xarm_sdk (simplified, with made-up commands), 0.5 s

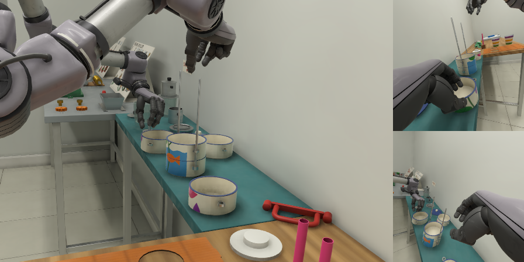R 400 -161 326, 3 53 -85, 74 56 37, 25, tips 15 27 124, 22 67 125, 5 67 125, -11 40 66, -27 37 59. L 416 287 74, -20 -49 -85, -52 79 -34, 25, tips 15 -27 124, 22 -67 125, 5 -67 125, -11 -40 66, -27 -38 60. Base. Camera 99 -908 414, 37 89 -28, 93 -37 5
right.set_servo_cartesian([399.9, -161.0, 326.3, 156.2, -22.1, 136.6])
right.set_gripper_position(223)
right.move_thumb(15.0, 26.9, 123.9)
right.move_index(22.3, 67.4, 125.0)
right.move_middle(5.0, 66.8, 125.0)
right.move_ring(-11.3, 39.7, 65.6)
right.move_little(-27.0, 37.5, 59.2)
left.set_servo_cartesian([415.7, 287.2, 73.7, -158.3, -24.1, -156.0])
left.set_gripper_position(221)
left.move_thumb(14.8, -27.1, 124.2)
left.move_index(22.3, -66.9, 124.9)
left.move_middle(5.0, -67.1, 125.1)
left.move_ring(-11.3, -40.2, 65.8)
left.move_little(-27.1, -37.7, 59.5)
base.move(0.0, 0.0, 0.0)

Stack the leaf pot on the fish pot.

right.set_servo_cartesian([400.0, -161.2, 326.3, 156.2, -22.1, 136.6])
right.set_gripper_position(224)
right.move_thumb(15.1, 26.7, 123.9)
right.move_index(22.7, 67.4, 125.0)
right.move_middle(5.0, 66.9, 124.9)
right.move_ring(-11.5, 39.6, 65.6)
right.move_little(-27.6, 37.4, 58.7)
left.set_servo_cartesian([414.4, 288.1, 37.9, -158.8, -24.0, -155.8])
left.set_gripper_position(105)
left.move_thumb(14.8, -34.8, 124.2)
left.move_index(22.1, -60.9, 124.9)
left.move_middle(5.0, -58.4, 125.1)
left.move_ring(-11.6, -40.5, 65.1)
left.move_little(-27.1, -37.7, 59.1)
base.move(0.0, 0.2, 0.0)
